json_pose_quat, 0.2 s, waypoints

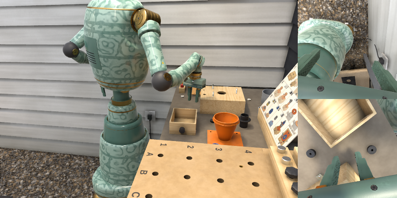R 253 -362 828, -7 -1 -100, -36 93 1, 33. L 44 266 728, 6 -10 -99, 91 40 1, 110. Base. Camera -647 -1344 1395, 49 78 -39, 84 -54 -4
{"right": {"position": [0.253, -0.362, 0.828], "rotation": [0.034, 0.181, -0.983, 0.001], "gripper": 0.033}, "left": {"position": [0.044, 0.266, 0.728], "rotation": [0.053, 0.545, 0.836, -0.026], "gripper": 0.110}, "base": [0.000, 0.000, 0.000]}

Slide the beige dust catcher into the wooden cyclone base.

{"right": {"position": [0.221, -0.416, 0.829], "rotation": [0.010, 0.299, -0.954, 0.003]}, "left": {"position": [0.045, 0.266, 0.728]}}
